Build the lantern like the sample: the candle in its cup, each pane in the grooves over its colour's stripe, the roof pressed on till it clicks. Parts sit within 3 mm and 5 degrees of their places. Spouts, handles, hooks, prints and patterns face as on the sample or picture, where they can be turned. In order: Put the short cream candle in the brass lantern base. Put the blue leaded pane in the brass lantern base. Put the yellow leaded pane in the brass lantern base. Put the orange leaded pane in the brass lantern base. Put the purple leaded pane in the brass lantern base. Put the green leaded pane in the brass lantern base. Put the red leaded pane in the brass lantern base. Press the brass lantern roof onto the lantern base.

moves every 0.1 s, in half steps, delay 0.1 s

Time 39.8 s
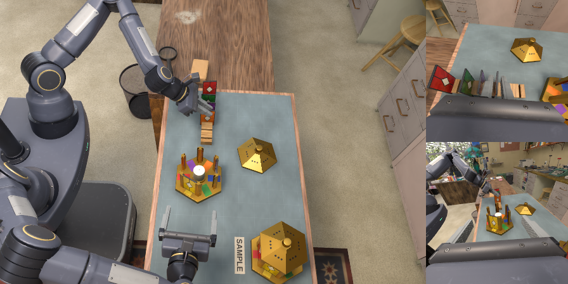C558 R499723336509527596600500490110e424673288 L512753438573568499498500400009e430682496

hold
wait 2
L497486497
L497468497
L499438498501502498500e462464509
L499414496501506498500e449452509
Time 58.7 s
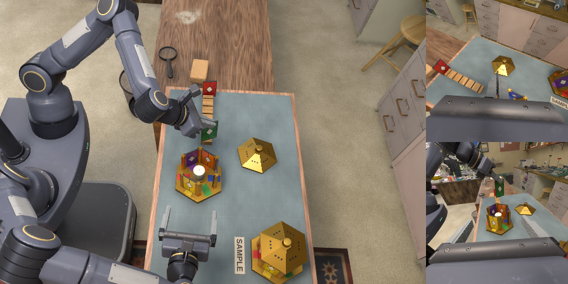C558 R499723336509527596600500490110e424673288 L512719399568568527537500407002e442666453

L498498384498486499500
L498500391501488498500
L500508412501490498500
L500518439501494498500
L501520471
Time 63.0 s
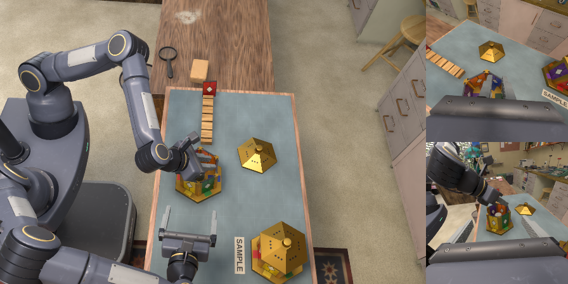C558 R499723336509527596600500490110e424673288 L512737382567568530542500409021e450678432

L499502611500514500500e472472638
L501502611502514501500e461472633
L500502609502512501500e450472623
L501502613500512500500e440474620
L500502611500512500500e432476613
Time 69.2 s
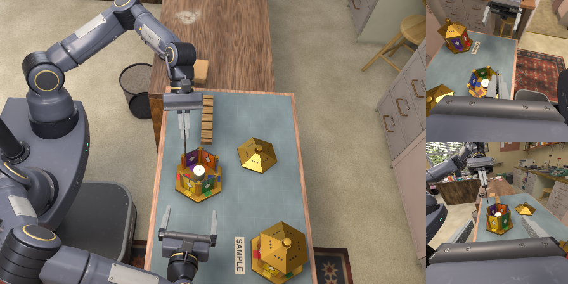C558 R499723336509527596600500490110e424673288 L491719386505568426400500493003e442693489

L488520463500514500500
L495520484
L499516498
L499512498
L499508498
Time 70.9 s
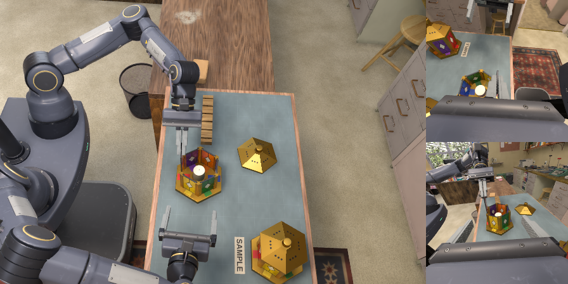C558 R499723336509527596600500490110e424673288 L489728380499568426400500502003e448700484

L497564497
L499572498
L499568498
L499554498
L498540499
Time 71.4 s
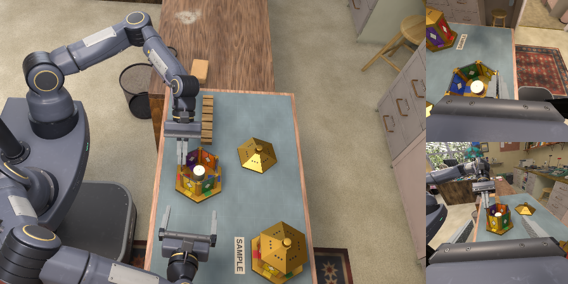C558 R499723336509527596600500490110e424673288 L489743380499568426400500502003e448708485

L499526498
L497516497
hold
hold
L499504498
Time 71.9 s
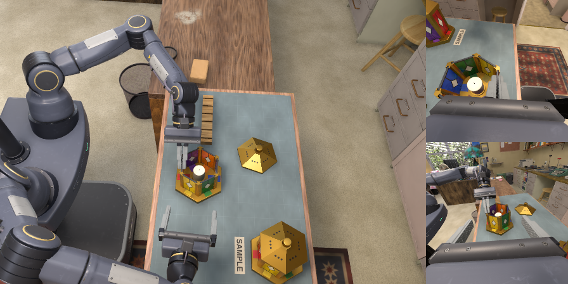C558 R499723336509527596600500490110e424673288 L489749380499568426400500502003e448711486

hold
L499504498500500500513
hold
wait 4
L497498497
L497484497
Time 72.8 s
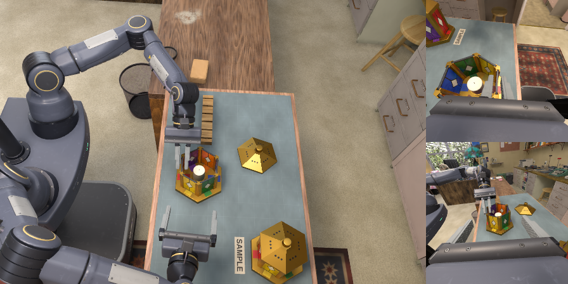C558 R499723336509527596600500490110e424673288 L489750380499568426400500502016e448711486

L501468498502498501532
L512446502500490500500
L531436507498480499500
L563456521498470499500
L593488533498464499500
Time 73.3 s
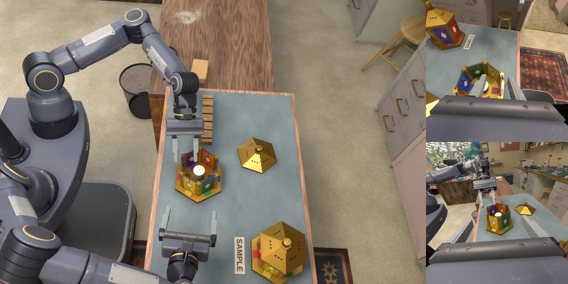C558 R499723336509527596600500490110e424673288 L494738381506567426400500492048e447704486

L609504540498460499500
L611506540498460499500
L609506540499460498500
L611506540499460498500
L609506540499460498500
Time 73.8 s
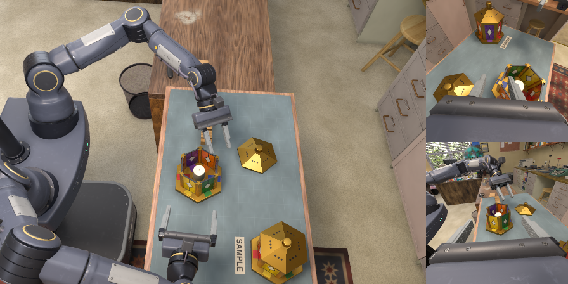C558 R499723336509527596600500490110e424673288 L522739392531566431409500459048e448702484

L609506540499460498500
L605508540499462498500
L599512539498464499500
L579524530498470499500
L556538521501478498500
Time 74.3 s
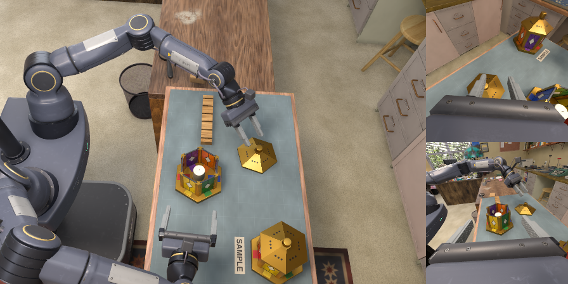C558 R499723336509527596600500490110e424673288 L549741403552564444427500432048e452702476

L530548511501488498500
L512548502500494500500
L502540499
L499528498
L497516497
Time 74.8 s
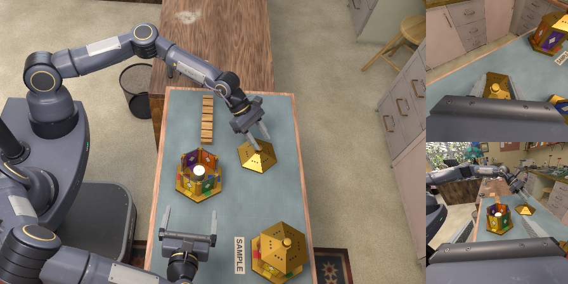C558 R499723336509527596600500490110e424673288 L556751405557564449433500426048e455708472

L497510497
hold
hold
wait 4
L496500499
hold
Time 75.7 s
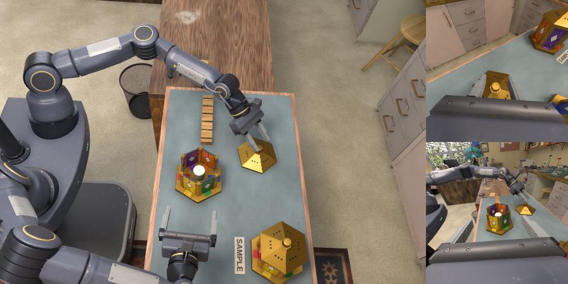C558 R499723336509527596600500490110e424673288 L556753405557564449433500426048e455709472

hold
L497500497
hold
L497508497501500498489
L498524499
L499536502500500500500
L499538502
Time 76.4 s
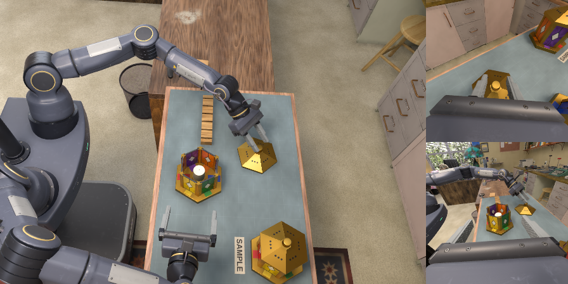C558 R499723336509527596600500490110e424673288 L555756405557564449433500426037e455710473

L498528499
L497520497
L497512497500500500463
L497508497
hold
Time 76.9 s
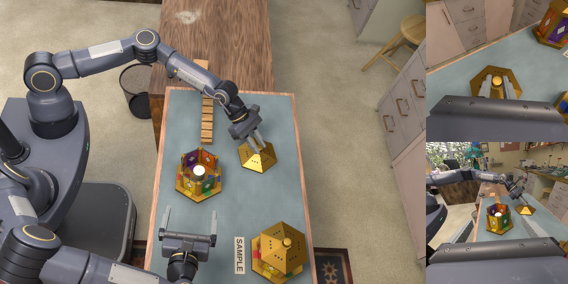C558 R499723336509527596600500490110e424673288 L556761406557564448433500426023e455714473

hold
L497490497
L497470497
L497436497
L497408497501502498500
L495394494500506500500
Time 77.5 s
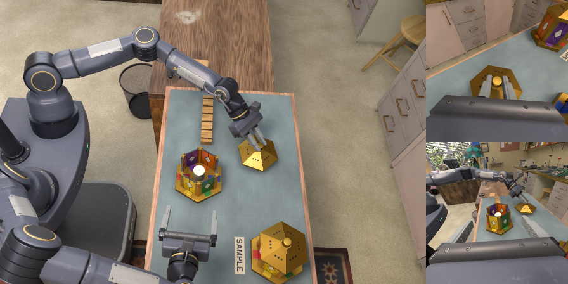C558 R499723336509527596600500490110e424673288 L556756406557564448433500426022e455710473

L490394493500508500500
L470402482500510500500
L446416471501510498500
L422448459500510500500e468454543
L406476452500508500500
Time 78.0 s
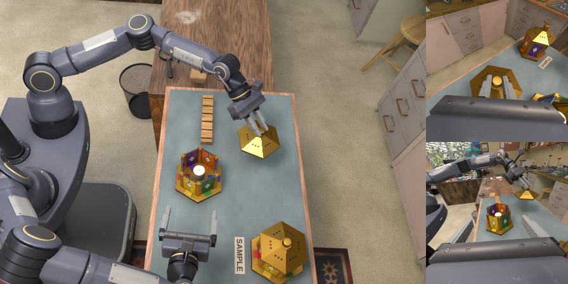C558 R499723336509527596600500490110e424673288 L550730403553564445428500431022e452698473

L401494449500508500500
L397498446500508500500
L399498446500510500500
L399498446500510500500
L401498449499508502500
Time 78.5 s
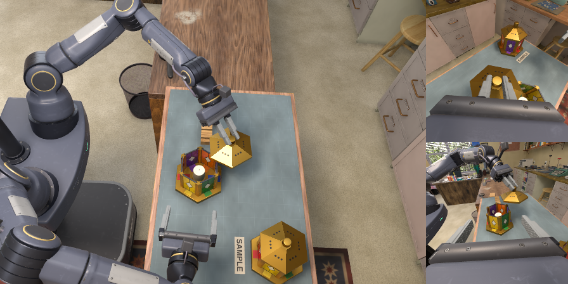C558 R499723336509527596600500490110e424673288 L525726390549564441423501436022e444685480

L405500450499508502500
L424508460500508500500
L448518472
L474522484
L490522493
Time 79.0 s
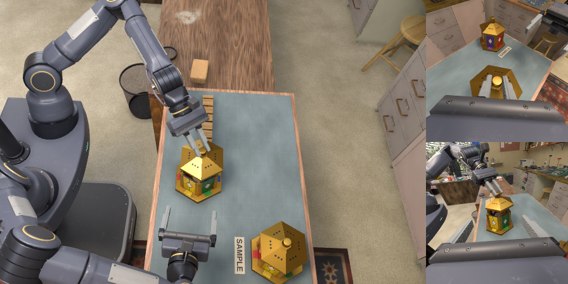C558 R499723336509527596600500490110e424673288 L505728380546564438419500441022e439675479

L497516497
L497512497
hold
hold
hold
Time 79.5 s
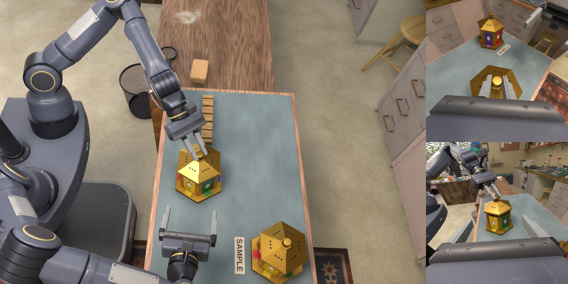C558 R499723336509527596600500490110e424673288 L504731380545564438419500441022e439675479

hold
hold
L499504496
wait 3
L498508499
L499514502
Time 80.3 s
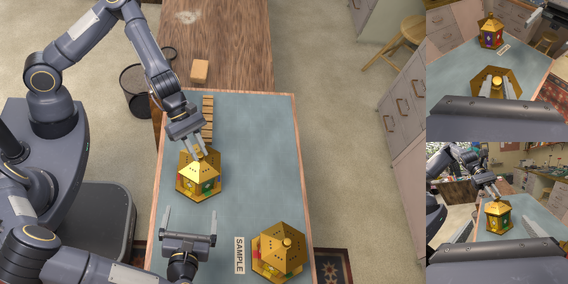C558 R499723336509527596600500490110e424673288 L504731380545564438419500441022e440675479

L498520501
L496520499
L497518497
L499516496
L499518496
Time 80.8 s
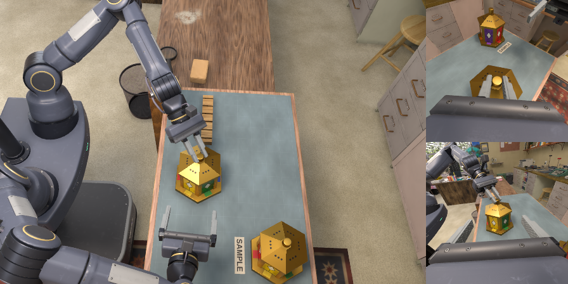C558 R499723336509527596600500490110e424673288 L504735380545564438419500441022e440676479

L499518496500500500500
L500524494
L502528494
L502534492
L502538492
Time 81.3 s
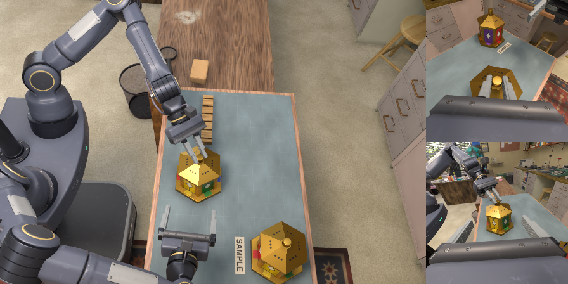C558 R498723336509527596600500490110e424673288 L504736380546562436419500441022e441677479

hold
hold
hold
hold
L500526494
L499516496
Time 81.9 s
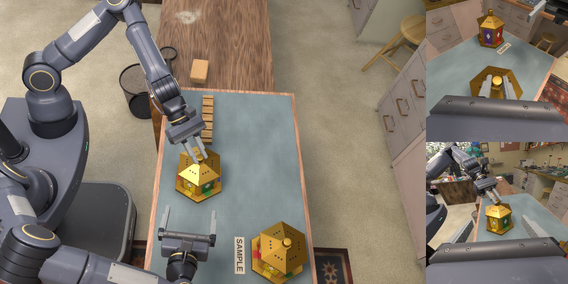C558 R498723336509527596600500490110e424674288 L504737380546562436419500442022e441677479

L497506497
L497498497
L495496496
hold
hold
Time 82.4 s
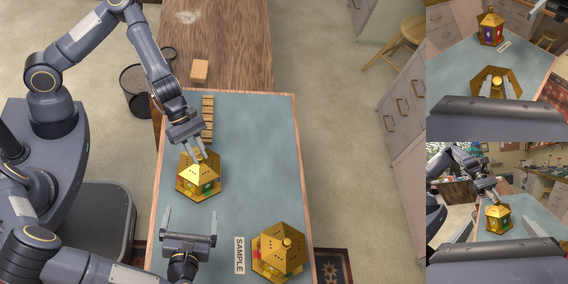C558 R499723335509527596600500490110e424673288 L504737380545564438419500442022e441677479

hold
L497498497498500499522
L496498499
L493488502
L489470509500498500540
L479438521500498500540
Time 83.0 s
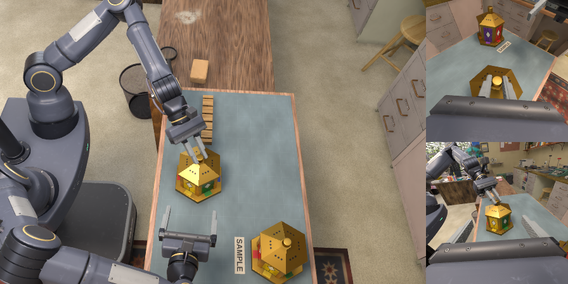C558 R499723336509527596600500490110e424673288 L504737380545564437419500442022e441677479

L471428533502500501540
L470420535500500500540
L471424533
L475440526
L483464516
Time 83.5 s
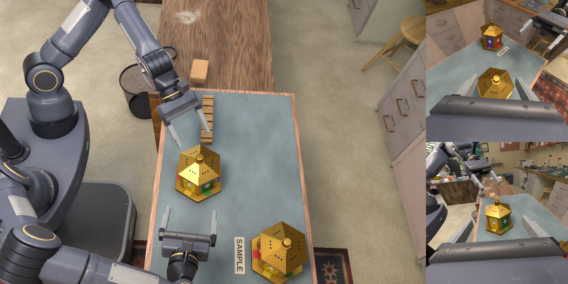C558 R499723336509527596600500490110e424673288 L498717389546563437419500441088e430670487

L493484504
L496496499
hold
hold
hold
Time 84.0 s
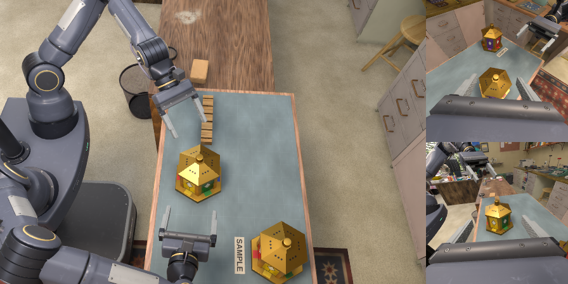C558 R499723336509527596600500490110e424673288 L496712391545563437419500441088e426669489

hold
hold
L499502496
hold
hold
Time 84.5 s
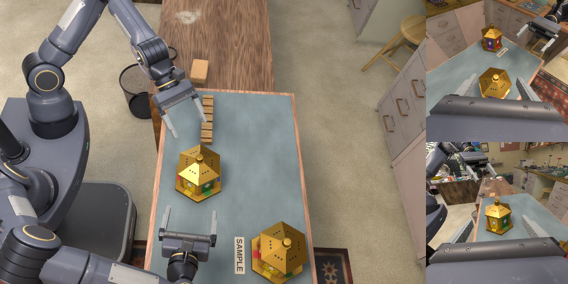C558 R499723336509527596600500490110e424673288 L496712391545563437419500441088e426669489

hold
hold
hold
hold
hold
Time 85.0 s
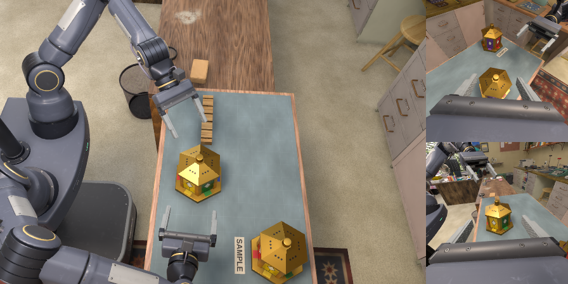C558 R499723336509527596600500490110e424673288 L496712391545563437419500441088e426669489

done
